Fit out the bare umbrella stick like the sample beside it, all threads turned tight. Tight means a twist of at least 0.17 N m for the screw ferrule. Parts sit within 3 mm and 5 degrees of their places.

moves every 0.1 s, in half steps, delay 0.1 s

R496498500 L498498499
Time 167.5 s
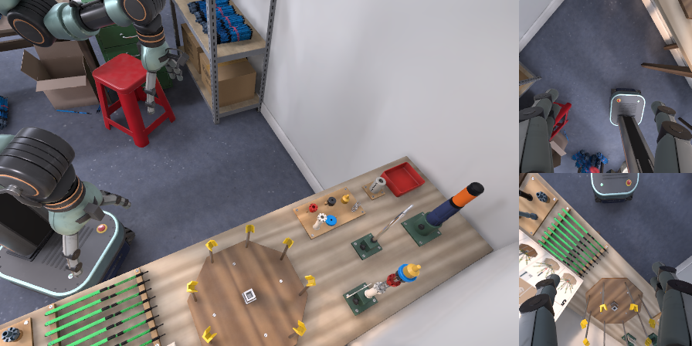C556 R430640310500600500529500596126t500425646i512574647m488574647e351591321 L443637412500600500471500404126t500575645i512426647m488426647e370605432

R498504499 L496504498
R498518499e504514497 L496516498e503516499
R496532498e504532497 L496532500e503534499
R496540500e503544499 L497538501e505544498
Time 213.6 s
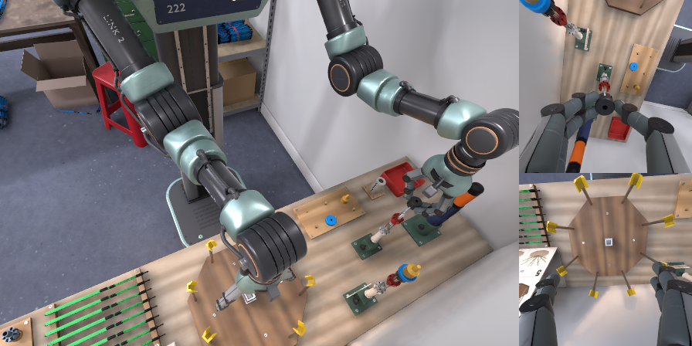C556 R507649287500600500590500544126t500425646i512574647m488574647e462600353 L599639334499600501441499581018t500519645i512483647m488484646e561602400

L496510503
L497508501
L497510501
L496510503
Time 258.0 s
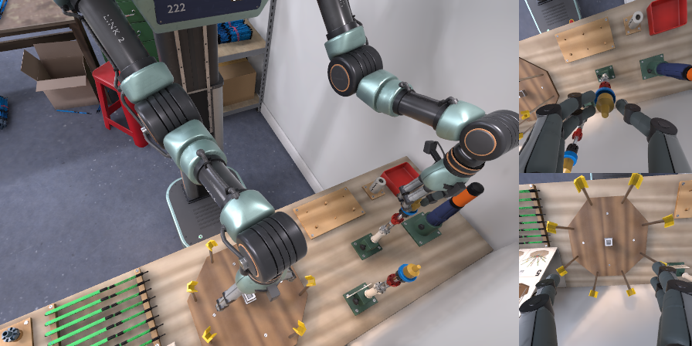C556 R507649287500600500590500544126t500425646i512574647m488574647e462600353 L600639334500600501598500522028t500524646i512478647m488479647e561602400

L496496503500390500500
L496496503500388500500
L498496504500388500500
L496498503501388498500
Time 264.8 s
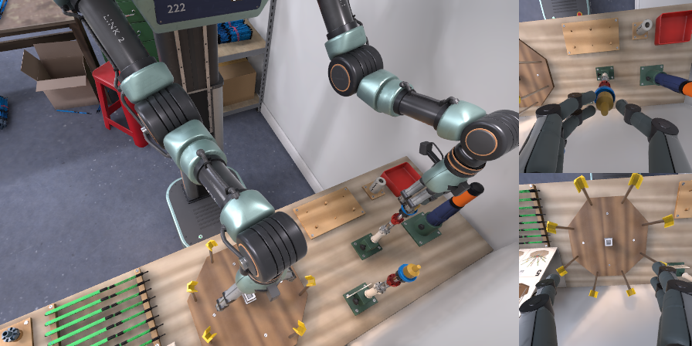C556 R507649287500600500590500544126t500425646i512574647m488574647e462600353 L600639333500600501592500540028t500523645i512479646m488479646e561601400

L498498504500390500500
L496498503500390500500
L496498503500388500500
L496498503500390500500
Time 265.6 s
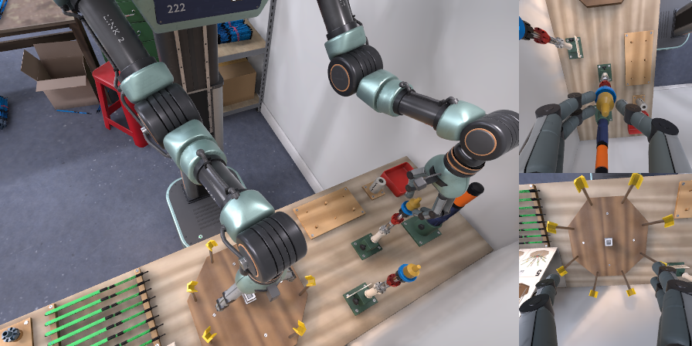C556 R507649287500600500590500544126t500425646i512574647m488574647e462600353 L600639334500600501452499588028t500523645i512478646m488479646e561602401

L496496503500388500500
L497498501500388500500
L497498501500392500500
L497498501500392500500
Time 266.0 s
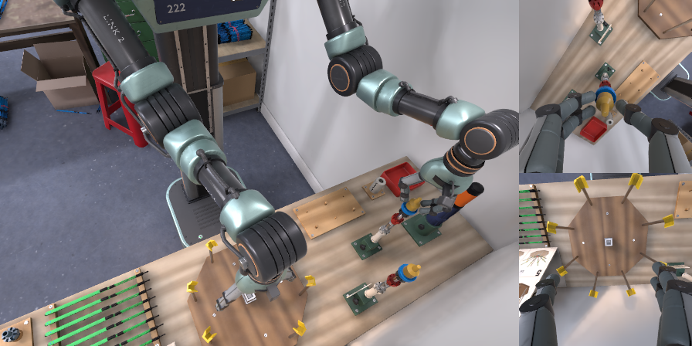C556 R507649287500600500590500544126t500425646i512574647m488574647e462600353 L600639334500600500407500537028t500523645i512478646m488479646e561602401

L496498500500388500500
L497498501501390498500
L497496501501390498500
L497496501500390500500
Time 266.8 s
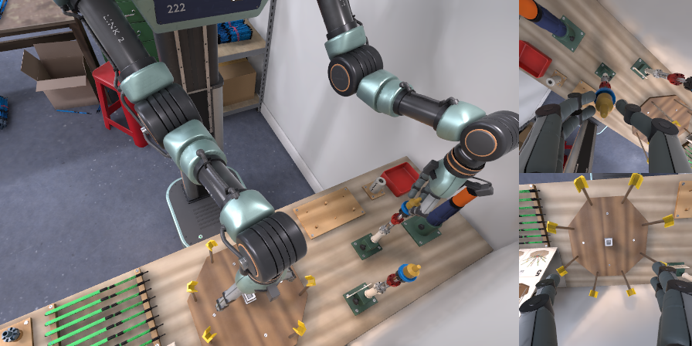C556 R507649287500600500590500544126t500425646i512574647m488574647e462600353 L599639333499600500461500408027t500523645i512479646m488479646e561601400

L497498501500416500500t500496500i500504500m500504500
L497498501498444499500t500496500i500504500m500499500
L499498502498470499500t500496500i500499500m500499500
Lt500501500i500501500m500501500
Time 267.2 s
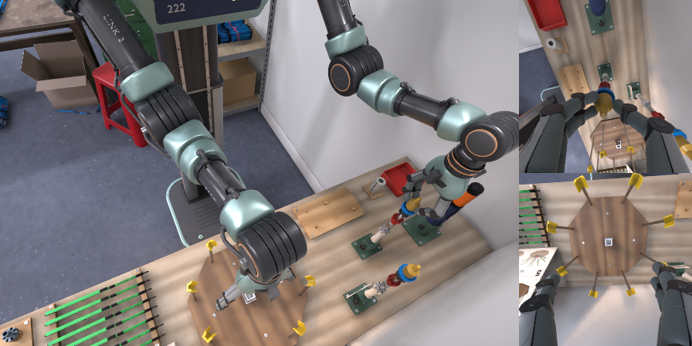C556 R507648287500600500590500544126t500425646i512574647m488574647e462600353 L600640333500600500522500403018t500517645i512483647m488482647e561602400

Lt500495498i500504498m500506498
L496498503t500490496i500509497m500511497
L496496503500508500500t500486494i500512496m500513496
L496496500500540500500t500489495i500509497m500509497
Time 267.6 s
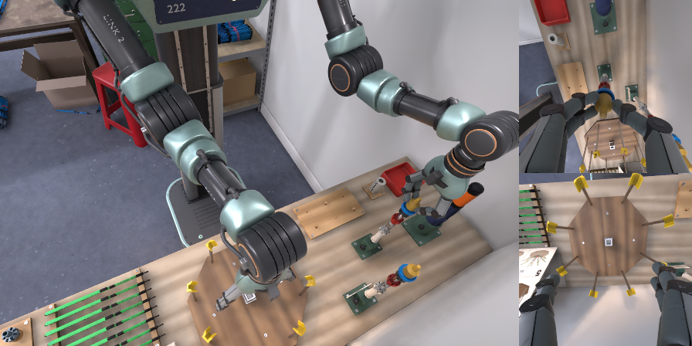C556 R507649287500600500590500544126t500425646i512574647m488574647e462600353 L600640333500600500524500403016t500516645i512484646m488483646e561602400

L496496500500578500500t500491496i500506498m500507498
L495496502500604500500
L493496501500612500500t500491497
L493496501500614500500
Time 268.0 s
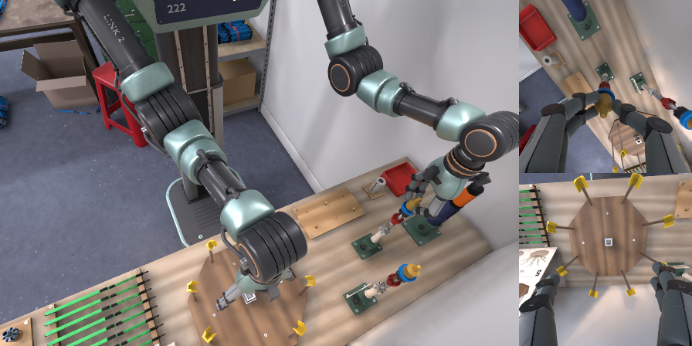C556 R507648287500600500590500544126t500425646i512574647m488574647e462600353 L600640333500600500479500402015t500516645i512484646m488484646e561601400

L495496502500614500500
L494496503500616500500i500507498
L494496503500616500500
L494496503499616502500
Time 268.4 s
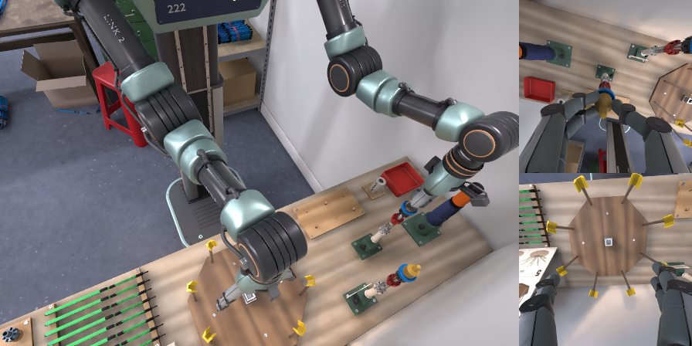C556 R507649287500600500590500544126t500425646i512574647m488574647e462600353 L599640333500600501410500456015t500516645i512484646m488483646e561602400

L495496504499618502500
L495496504500618500500i500508497m500509497
L495496504500614500500m500508497
L495496504500614500500
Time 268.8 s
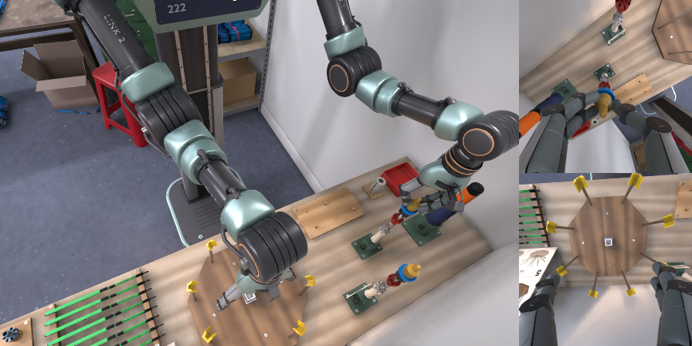C556 R508649287500600500590500544126t500425646i512574647m488574647e462600353 L599640334500600501407500536015t500516645i512484646m488483647e560602401

L495496504499618502500m500509497
L498496504499616502500t500489495i500509497m500510496
L498496504500618500500t500488495i500510497m500511496
L498496504500616500500t500487495
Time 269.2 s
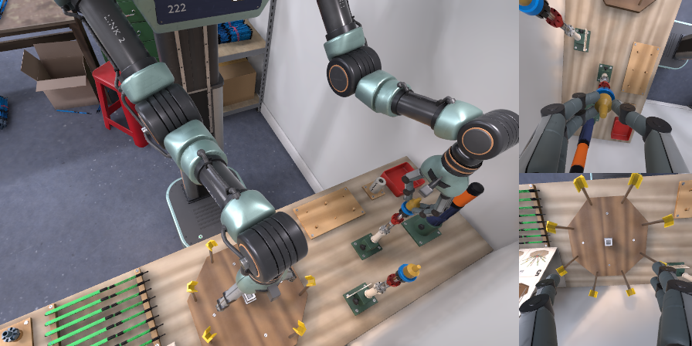C556 R508649287500600500590500544126t500425646i512574647m488574647e462600353 L599640334500600500453500588015t500516645i512484646m488483646e561603401

L498496504500614500500t500492497i500507498m500508498
L498496504500614500500t500491496m500508497
L499496502500616500500t500489495i500508497m500509496
L499496502500616500500t500487495i500510497m500511496
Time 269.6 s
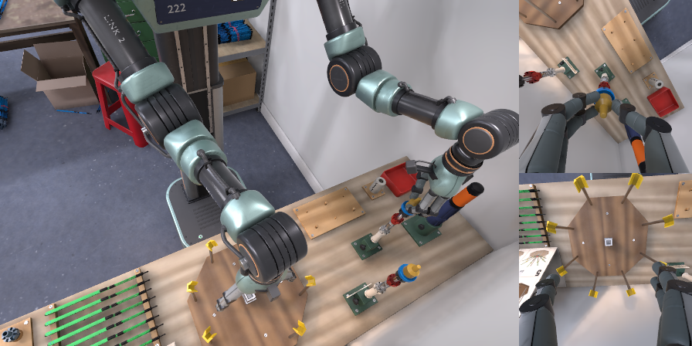C556 R507649287500600500590500544126t500425646i512574647m488574647e462600353 L600640334500600500533500595015t500516645i512484646m488484646e561603401

L497496501500614500500t500487494i500510496
L497496501500616500500t500491497i500506498m500507498
L497496501500616500500t500490496i500507497
L497496501500614500500t500489495i500508497m500509497
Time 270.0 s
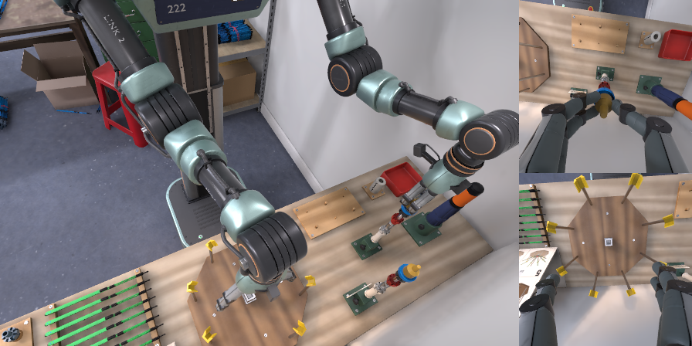C556 R507649287500600500590500544126t500425646i512574647m488574647e462600353 L600640334500600500595500531015t500516645i512485646m488484646e561602401

L497496501500614500500t500487495i500509497m500510497
L498496499500614500500t500486494m500511496
L496494498500610500500t500490496i500507498m500508498
L496494500500580500500t500497499i500503499m500503499
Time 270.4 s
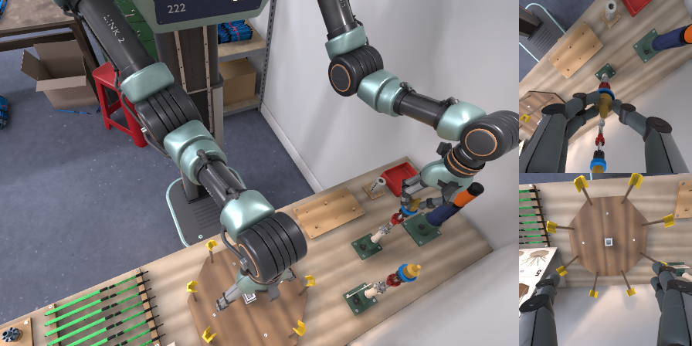C556 R507649287500600500590500544126t500425646i512574647m488574647e462600353 L600640334499600501588501453015t500516645i512485646m488484646e562601400

L497496501498546499500t500501500i500499500m500499500
L496496503498506499500t500502500i500498500m500498500
L496496503500470500500t500503500i500497500m500497500
L498496504500432500500t500504500i500496500m500496500
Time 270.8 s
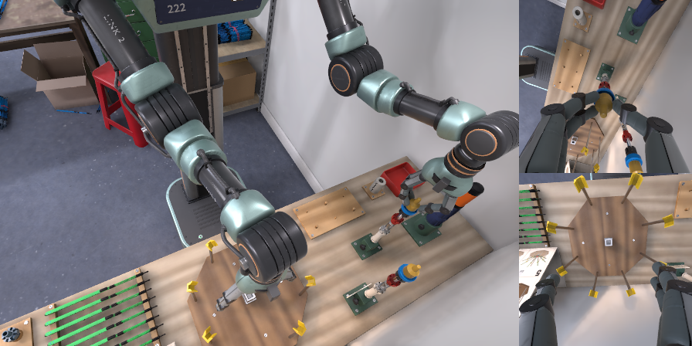C556 R507649287500600500590500544126t500425646i512574647m488574647e462600353 L600640333500600500572500431018t500518645i512483646m488483647e561602401

L498498504501406498500
L497498505501394498500
L497498505500390500500t500501500
L497498505500390500500t500501500i500499500
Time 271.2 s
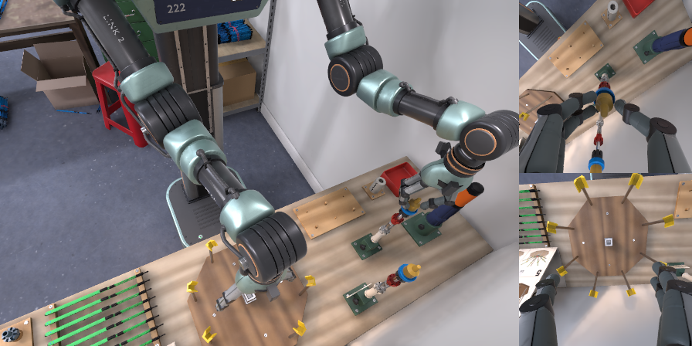C556 R507649287500600500590500544126t500425646i512574647m488574647e462600353 L600640334500600500599500483026t500522645i512480646m488479647e561602401

L495498504500390500500t500501500i500499500
L494498503500388500500
L494498503500388500500
L494498503500390500500
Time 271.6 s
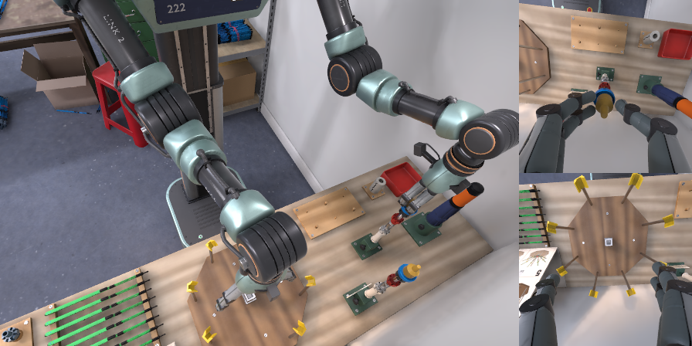C556 R507649287500600500590500544126t500425646i512574647m488574647e462600353 L600640334500600500582500557027t500523645i512479647m488479647e561602401

L495498502500388500500
L495498502501390498500
L495498502501390498500
L496498500500390500500
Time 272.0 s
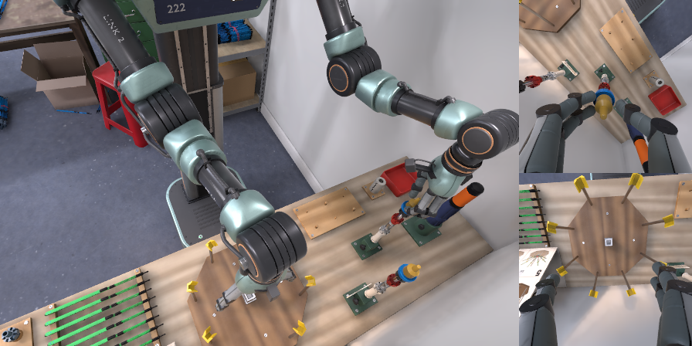C556 R507649287500600500590500544126t500425646i512574647m488574647e462600353 L599640334500600501509499600027t500523645i512478647m488479647e561603401

L496498500498390499500
L497496501498390499500
L497498501500390500500
L497498501500388500500
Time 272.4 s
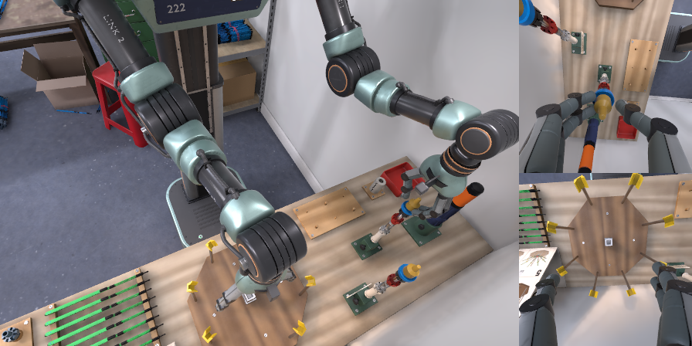C556 R507649287500600500590500544126t500425646i512574647m488574647e462600353 L598640334500600500436500577028t500523645i512478647m488478647e561603401

L496498498500390500500
L496498498500390500500
L498496499500388500500
L497498501501390498500
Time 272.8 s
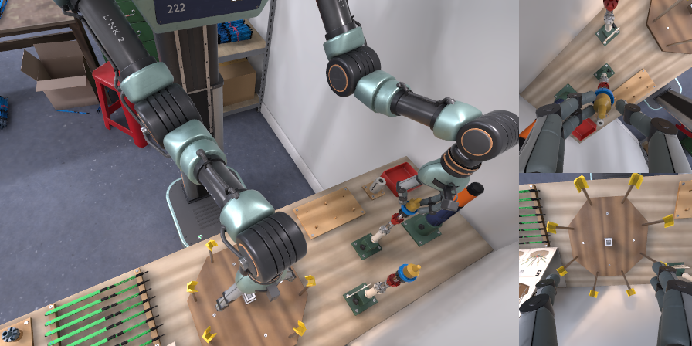C556 R507649287500600500590500544126t500425646i512574647m488574647e462600353 L598640334500600500402500519028t500523645i512478647m488478647e561602401

L498498499501392498500
L498498499500392500500
L500496500498388499500
L501498503500388500500
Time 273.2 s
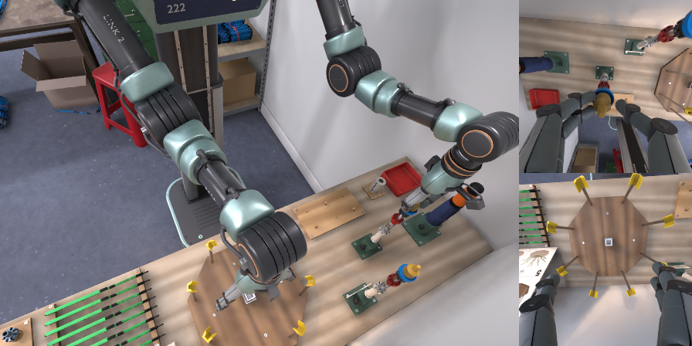C556 R507649287500600500590500544126t500425646i512574647m488574647e462600353 L599640333500600500422500438028t500523645i512478647m488478647e561602400

L501498503500388500500t500496500i500504500m500505500
L501498503500392500500t500495500i500505500
L501496503501394498500i500505500m500506500
L499498502501416498500t500495500i500499500m500506500
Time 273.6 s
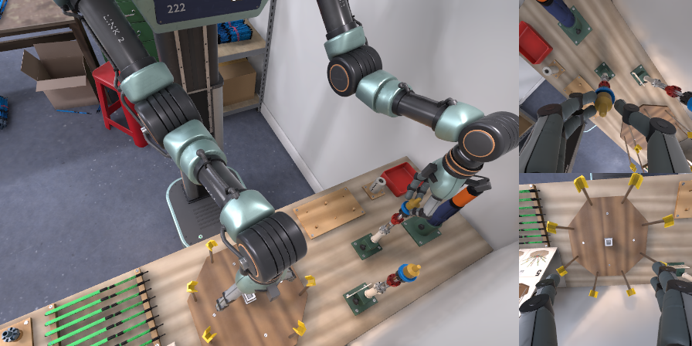C556 R507649287500600500590500544126t500425646i512574647m488574647e462600353 L599640333500600500479500402022t500520645i512481647m488481647e561602400

L497498501500442500500t500499500i500499500m500506500
L496498503500470500500i500501499m500502499
Lt500494497i500507498m500505497
Lt500488495i500511497m500509496
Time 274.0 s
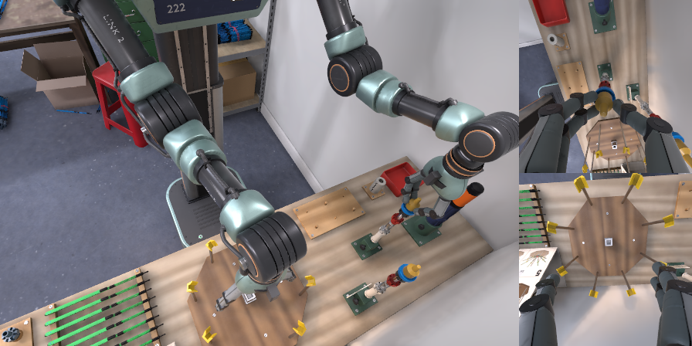C556 R507649287500600500590500544126t500425646i512574647m488574647e462600353 L599640333500600500524501403018t500518646i512482646m488485647e561602400

Lt500484493i500512496m500511495
Lt500490497i500507498m500507498
Li500507498
L498496504500522500500
L498496504500560500500
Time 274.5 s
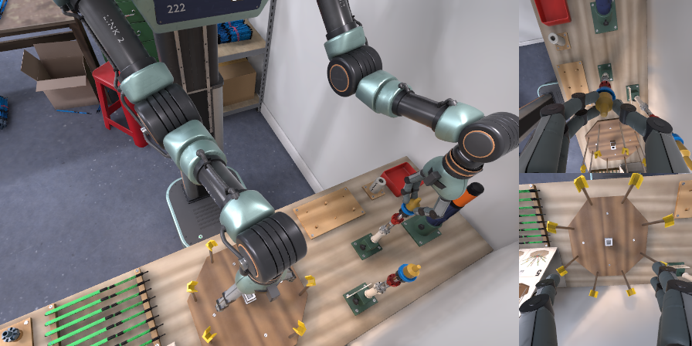C556 R507649287500600500590500544126t500425646i512574647m488574647e462600353 L599640333500600501524501403015t500517645i512483646m488486646e561602400

L496496503500592500500
L496496503498608499500
L498498504500614500500
L498498504500614500500t500491496
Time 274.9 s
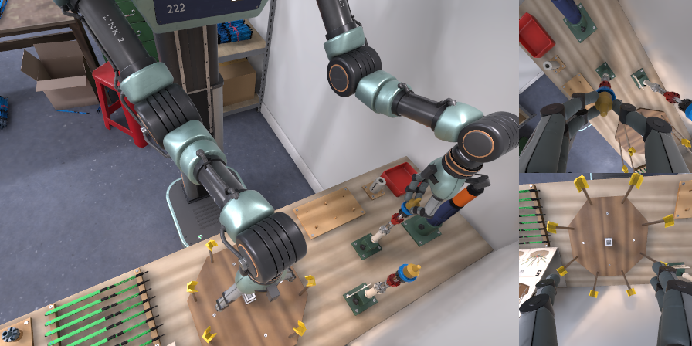C556 R507649287500600500590500544126t500425646i512574647m488574647e462600353 L599640333500600501469501405015t500516645i512483646m488486647e561602400

L498496504500616500500
L498496504499614502500
L498496504499616502500
L499496502500616500500
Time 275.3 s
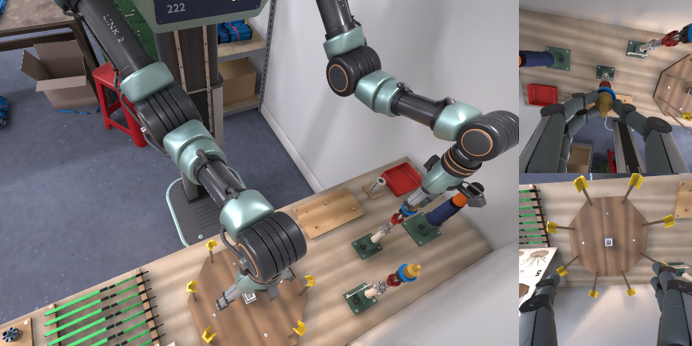C556 R507649287500600500590500544126t500425646i512574647m488574647e462600353 L599640334500600500410500457015t500517645i512483646m488486647e561602401

L499496502500618500500
L499496502500616500500
L499496502500616500500t500489496i500509497m500507497
L499496502500614500500t500490496i500508497m500506497
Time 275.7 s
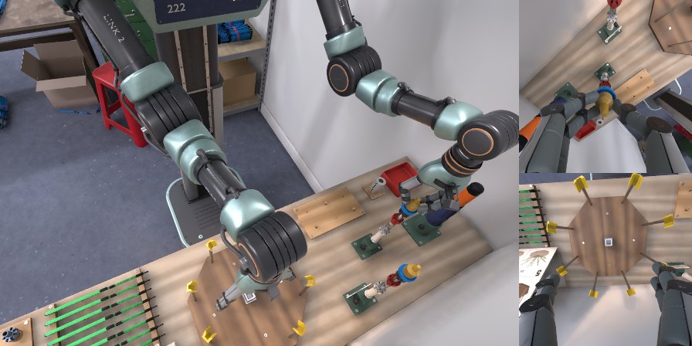C556 R507648287500600500590500544126t500425646i512574647m488574647e462600353 L599640334500600501411500545015t500517645i512483646m488486647e561602401

L499496502500616500500t500489496i500509497m500507497
L499496502499616502500t500490496i500508497
L497496501499616502500m500506498
L498496499500616500500
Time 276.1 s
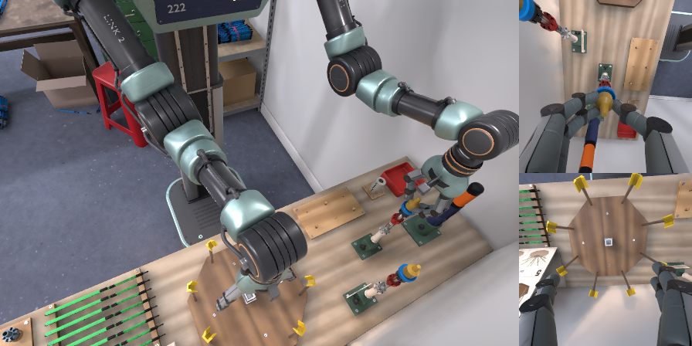C556 R507649287500600500590500544126t500425646i512574647m488574647e462600353 L600640334500600500462500593015t500517645i512483646m488486646e561602401

L498496499500616500500
L498496499500616500500t500489496i500509497m500507498
L497496501500600500500t500487494i500510496m500508497
L496496500500570500500t500486494i500512496
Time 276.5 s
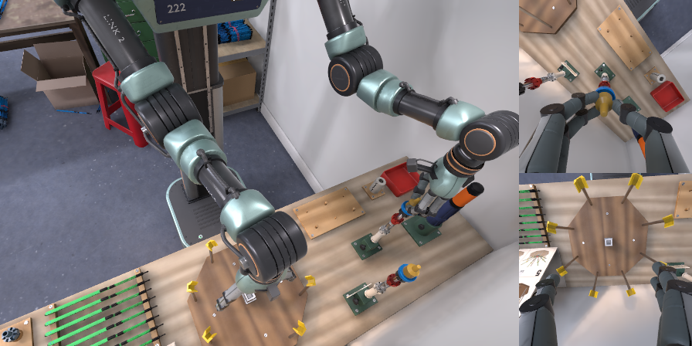C556 R507648287500600500590500544126t500425646i512574647m488574647e462600353 L600640334500600500542500591015t500517645i512483646m488487646e562602401

L494496503500548500500i500514495
L492496502500540500500i500515495
L494496503500496500500i500516495m500503499
hold
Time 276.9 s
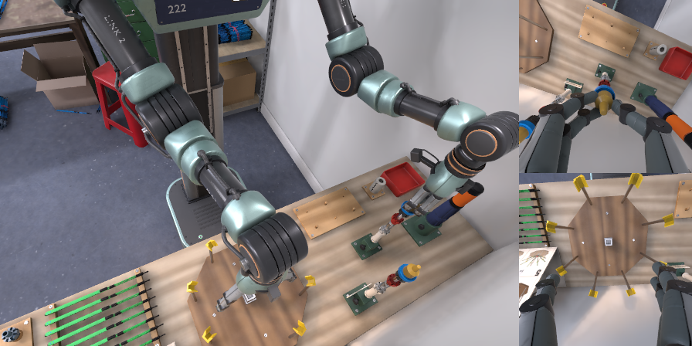C556 R508649287500600500590500544126t500425646i512574647m488574647e462600353 L601640333500600500574500567013t500516645i512482647m488490645e562602401

L495496504
hold
hold
L494496503500508500500
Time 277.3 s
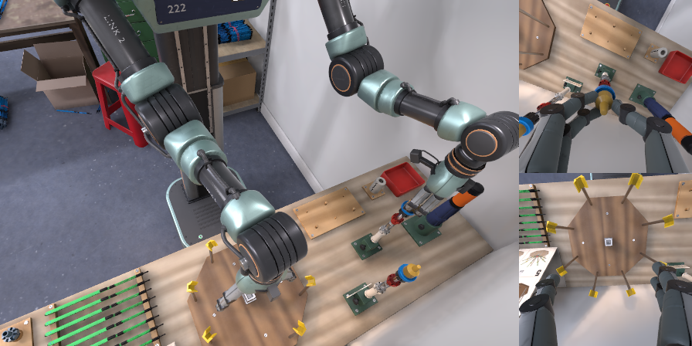C556 R507649287500600500590500544126t500425646i512574647m488574647e462600353 L601640333500600500569500573013t500516645i512482647m488490646e562602401

L495496502500518500500t500480491i500521491m500509496
L495496502500524500500t500477489i500523490m500511495
L494496503500522500500i500524489m500511495
L494496503500516500500t500477488
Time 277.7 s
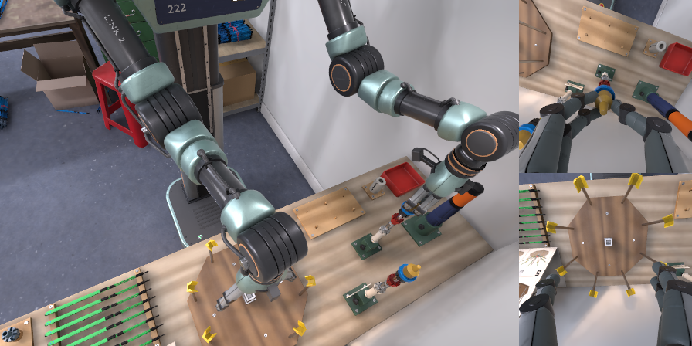C556 R508649287500600500590500544126t500425646i512574647m488574647e462600353 L601640333500600500577500564012t500515645i512482647m488491645e562602401

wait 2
Lt500482492i500519493m500508497
Lt500494498i500507498m500503499
Lt500501500i500499500m500499500
L494496503t500502500i500498500m500498500
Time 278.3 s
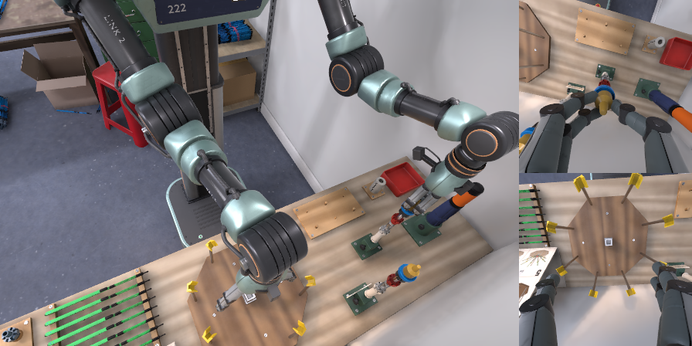C556 R508649287500600500590500544126t500425646i512574647m488574647e462600353 L601640333500600500580501560013t500516645i512482647m488491645e562602401

Lt500503500i500497500m500496500
Lt500503500i500497500m500495500
Lt500507500i500494500m500486501
Lt500505500i500497500m500484501
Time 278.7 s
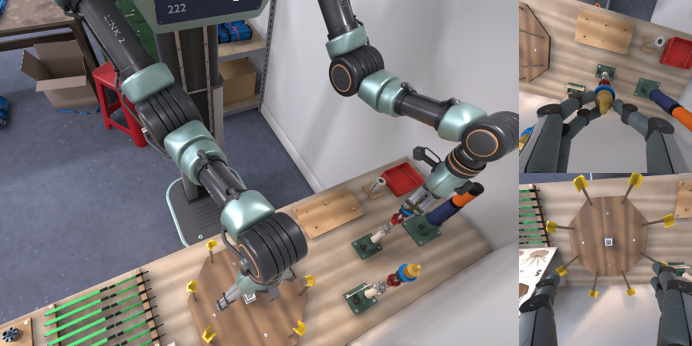C556 R508649287500600500590500544126t500425646i512574647m488574647e462600353 L601640333500600500580500560019t500519645i512478647m488489645e562602401

Li500499499m500486500
Lm500496500
L499496502499498497500m500501500
L493482510491498495500
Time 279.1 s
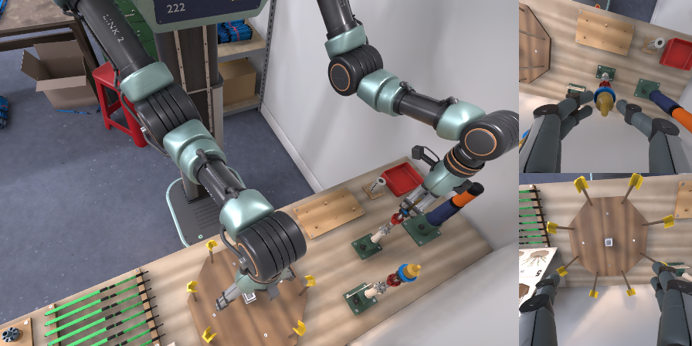C556 R507648287500600500590500544126t500425646i512574647m488574647e462600353 L600640334500600500580500560032t500524645i512476646m488474646e562602401

L485466519484500492500
L477454538475500487500
L471452550470500484500t500505500i500496500m500496500
L461472572469500486500t500513500i500488500m500488500
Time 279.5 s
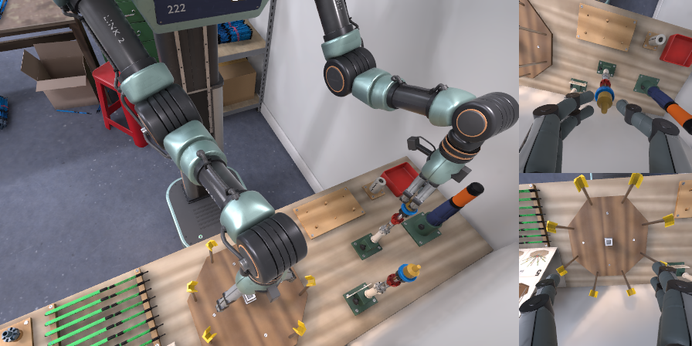C556 R507649287500600500590500544126t500425646i512574647m488574647e462600353 L597633338507599487580502560031t500524645i512476646m488476646e560611412

L454494586471500487500t500514500i500486500m500486500
L454512591481500490500
L458518582
L466516563i500498500
